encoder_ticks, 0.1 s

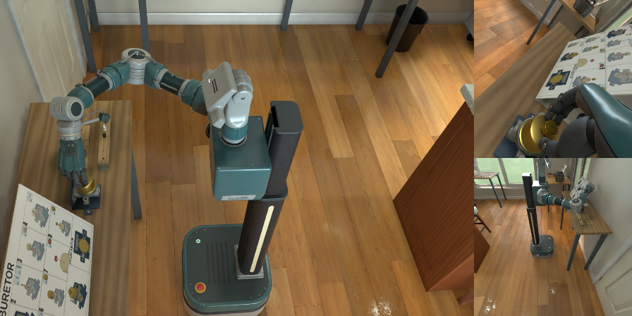R joints 91 37 -77 95 114 -72 -36, 504 6 982, 0 2 -100, -7 100 2, 24, tips 15 27 125, 23 66 126, 6 67 126, -10 40 65, -21 39 59. Torso joints 591. Base. Camera 217 815 2193, -13 -58 -81, -99 9 9
3085,2466,1170,3130,3343,1227,1635,24,15,27,125,23,66,126,6,67,126,-10,40,65,-21,39,59,591,0,0,2048

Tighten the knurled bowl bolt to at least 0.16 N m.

3062,2365,1208,2978,3430,1025,1306,14,15,32,125,23,60,126,6,62,126,-10,40,66,-21,39,59,591,0,0,2048
